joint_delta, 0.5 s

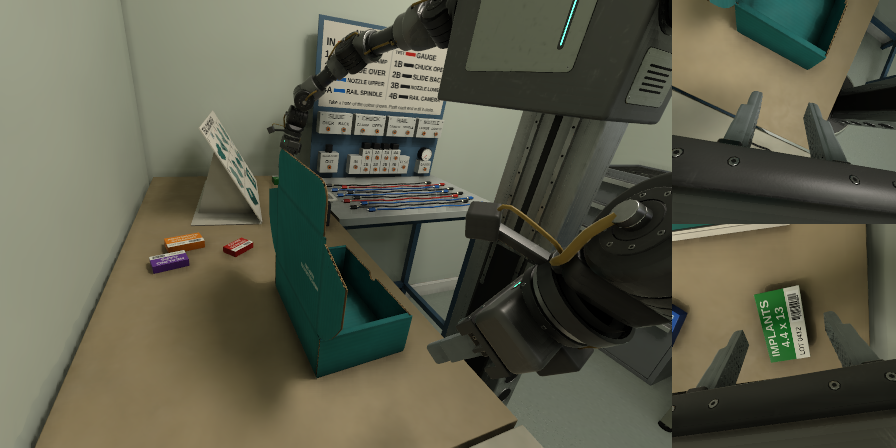R joints 35 81 -85 59 -28 20 82, 311 -775 62, 24 -1 -97, -5 -100 -1, 80. L joints 78 58 -111 107 -37 11 58, 439 268 157, -1 -57 -82, -97 -19 14, 45. Torso joints 930. Base. Camera 690 432 394, -43 -80 -41, -90 43 10

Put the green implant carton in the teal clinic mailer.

R529487442485529506521500 L499498500498501500500500 T501 B500500500
